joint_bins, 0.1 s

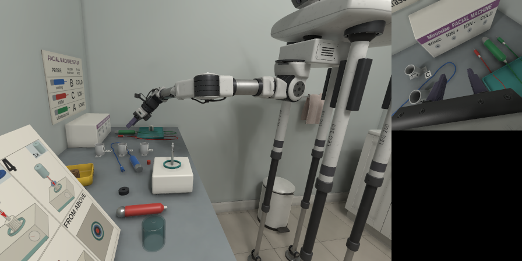R joints -11 90 101 81 129 56 -68, 901 -334 109, 65 -22 -73, -31 -95 1, 50. Torso joints 667. Base. Camera 791 715 367, -22 -94 -26, -98 21 5

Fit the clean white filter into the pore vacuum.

135 127 127 125 126 126 134 115 128 128 128 128
